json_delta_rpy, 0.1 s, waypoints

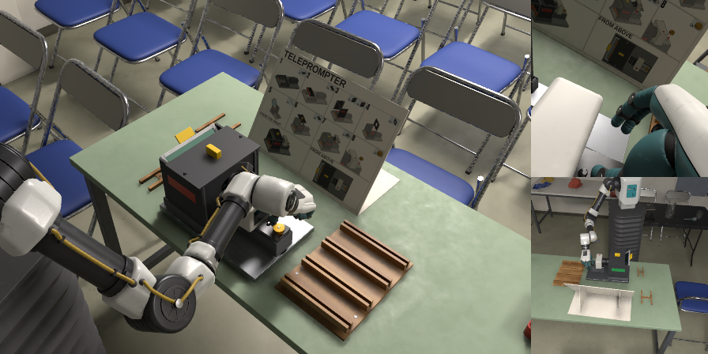R 494 -445 93, 8 21 -98, 94 -34 0, 47, tips 22 14 124, 23 76 125, 7 76 125, -10 41 66, -21 39 60. Base. Camera -333 -744 1067, 66 28 -69, 39 -92 0

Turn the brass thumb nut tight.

{"arm": {"position": {"x": -1.4, "y": -16.2, "z": -1.0}, "rotation": {"roll": -0.4, "pitch": 0.0, "yaw": 0.3}, "grip": 0.38, "thumb": {"thumb_x": -8.0, "thumb_y": 11.0, "thumb_z": -2.0}, "index": {"index_x": 0.1, "index_y": -0.7, "index_z": 0.8}, "middle": {"middle_x": 0.3, "middle_y": 0.4, "middle_z": 0.3}, "ring": {"ring_x": 0.0, "ring_y": 0.0, "ring_z": 0.1}, "little": {"little_x": 0.7, "little_y": 0.0, "little_z": -1.5}}, "base": {"forward": 0.1, "left": -0.1, "turn_left": 0.0}}
